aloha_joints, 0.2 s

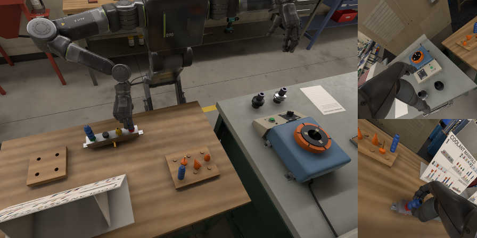R joints 91 77 -118 135 -149 67 -89, 358 -312 936, 0 0 -100, 96 -26 0, 18, tips 15 30 124, 24 63 125, 6 63 125, -10 43 56, -22 42 51. L joints 101 86 -61 128 91 -93 41, 334 350 1224, 0 0 -100, -100 0 0, 96, tips 15 12 123, 21 -106 124, 4 -106 125, -13 -107 122, -28 -104 102. Torso joints 361. Base. Camera 917 -317 1640, -57 25 -78, 33 94 6
[1.768, 1.501, -1.067, 2.227, 1.580, -1.632, 0.718, 1.00, 0.015, 0.012, 0.123, 0.021, -0.106, 0.124, 0.004, -0.106, 0.125, -0.013, -0.107, 0.122, -0.028, -0.104, 0.102, 1.585, 1.353, -2.051, 2.363, -2.607, 1.171, -1.555, 0.19, 0.015, 0.030, 0.124, 0.024, 0.063, 0.125, 0.006, 0.063, 0.125, -0.010, 0.043, 0.056, -0.022, 0.042, 0.051, 0.361, 0.000, 0.000, 0.000]

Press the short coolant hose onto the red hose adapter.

[1.768, 1.499, -1.067, 2.226, 1.579, -1.632, 0.718, 1.00, 0.015, 0.012, 0.123, 0.021, -0.106, 0.124, 0.004, -0.106, 0.125, -0.013, -0.107, 0.122, -0.028, -0.104, 0.102, 1.563, 1.339, -2.059, 2.349, -2.632, 1.160, -1.534, 0.03, 0.018, 0.056, 0.115, 0.022, 0.050, 0.121, 0.006, 0.051, 0.120, -0.010, 0.043, 0.057, -0.022, 0.042, 0.052, 0.361, 0.000, 0.000, 0.000]
